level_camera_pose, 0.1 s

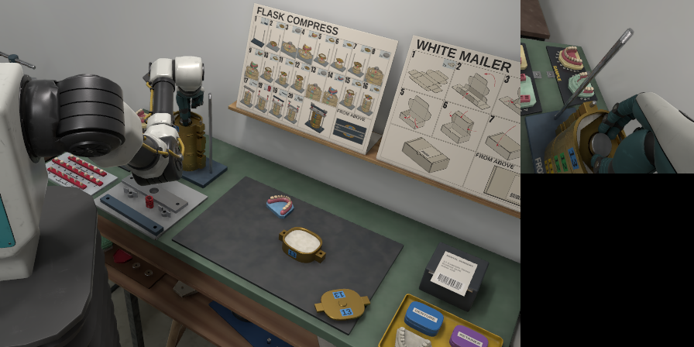R -181 763 1288, 0 100 0, -14 0 99, 27, tips 15 25 125, 23 68 126, 6 68 125, -10 41 60, -22 41 54. Base. Camera 934, 3 59 80, 100 -5 0
R455691572500600500486500599027t500500500i500500500m500500500r500500500l500500500 B500500500

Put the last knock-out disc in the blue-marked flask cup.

R455690572500600500486500599029t500498500i500502500m500502500l501500500
